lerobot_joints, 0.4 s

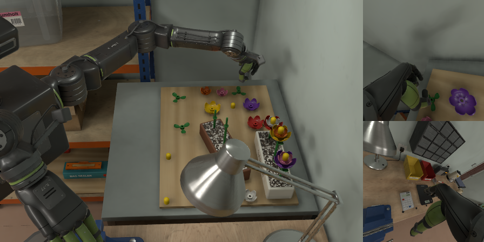R joints 137 32 -98 90 -81 88 -122, 478 -114 362, 0 0 -100, 100 0 0, 96, tips 15 -12 123, 21 106 124, 4 106 125, -13 107 122, -28 104 102. L joints 87 93 -84 71 55 -76 67, 331 772 75, 0 1 -100, -8 -100 -1, 15, tips 17 -26 106, 17 -68 108, 6 -44 74, -10 -40 66, -21 -39 60. Torso joints 377. Base. Camera 849 -293 998, -44 56 -70, 79 61 0
{"right_j1.pos": 137.5, "right_j2.pos": 31.8, "right_j3.pos": -97.5, "right_j4.pos": 90.5, "right_j5.pos": -81.1, "right_j6.pos": 88.0, "right_j7.pos": -122.0, "right_grip.pos": 100, "right_thumb_x.pos": 14.9, "right_thumb_y.pos": -12.0, "right_thumb_z.pos": 123.1, "right_index_x.pos": 21.1, "right_index_y.pos": 105.6, "right_index_z.pos": 124.2, "right_middle_x.pos": 3.9, "right_middle_y.pos": 106.3, "right_middle_z.pos": 125.3, "right_ring_x.pos": -12.6, "right_ring_y.pos": 106.7, "right_ring_z.pos": 121.6, "right_little_x.pos": -28.2, "right_little_y.pos": 104.3, "right_little_z.pos": 102.2, "left_j1.pos": 87.0, "left_j2.pos": 93.1, "left_j3.pos": -84.3, "left_j4.pos": 71.1, "left_j5.pos": 55.0, "left_j6.pos": -76.4, "left_j7.pos": 66.8, "left_grip.pos": 15, "left_thumb_x.pos": 16.9, "left_thumb_y.pos": -25.8, "left_thumb_z.pos": 106.2, "left_index_x.pos": 17.1, "left_index_y.pos": -67.7, "left_index_z.pos": 107.9, "left_middle_x.pos": 6.4, "left_middle_y.pos": -43.6, "left_middle_z.pos": 74.0, "left_ring_x.pos": -9.9, "left_ring_y.pos": -40.1, "left_ring_z.pos": 66.2, "left_little_x.pos": -21.2, "left_little_y.pos": -39.0, "left_little_z.pos": 59.6, "t1.pos": 377.4, "forward.pos": 0.0, "left.pos": 0.0, "turn_left.pos": 0.0}

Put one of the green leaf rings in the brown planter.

{"right_j1.pos": 137.5, "right_j2.pos": 31.8, "right_j3.pos": -97.5, "right_j4.pos": 90.5, "right_j5.pos": -81.1, "right_j6.pos": 88.0, "right_j7.pos": -122.0, "right_grip.pos": 100, "right_thumb_x.pos": 14.9, "right_thumb_y.pos": -12.0, "right_thumb_z.pos": 123.1, "right_index_x.pos": 21.1, "right_index_y.pos": 105.6, "right_index_z.pos": 124.3, "right_middle_x.pos": 3.9, "right_middle_y.pos": 106.3, "right_middle_z.pos": 125.3, "right_ring_x.pos": -12.6, "right_ring_y.pos": 106.7, "right_ring_z.pos": 121.6, "right_little_x.pos": -28.2, "right_little_y.pos": 104.3, "right_little_z.pos": 102.2, "left_j1.pos": 86.2, "left_j2.pos": 89.2, "left_j3.pos": -83.1, "left_j4.pos": 69.6, "left_j5.pos": 51.5, "left_j6.pos": -88.1, "left_j7.pos": 82.7, "left_grip.pos": 15, "left_thumb_x.pos": 16.9, "left_thumb_y.pos": -25.3, "left_thumb_z.pos": 106.3, "left_index_x.pos": 16.7, "left_index_y.pos": -67.6, "left_index_z.pos": 107.6, "left_middle_x.pos": 6.3, "left_middle_y.pos": -43.6, "left_middle_z.pos": 74.5, "left_ring_x.pos": -9.9, "left_ring_y.pos": -40.2, "left_ring_z.pos": 66.6, "left_little_x.pos": -20.5, "left_little_y.pos": -39.0, "left_little_z.pos": 58.9, "t1.pos": 377.4, "forward.pos": 0.1, "left.pos": 0.1, "turn_left.pos": 0.0}
